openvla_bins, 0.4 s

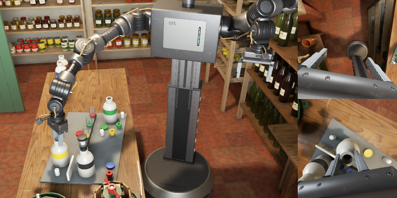R -436 202 1564, -11 88 46, -69 -40 60, 38. L 442 -96 1384, -1 83 55, -97 -14 20, 110. Base. Camera 1187, 1 -83 -55

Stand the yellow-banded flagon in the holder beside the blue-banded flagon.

127 114 126 128 128 128 57 128 128 128 128 128 128 255 128 128 128
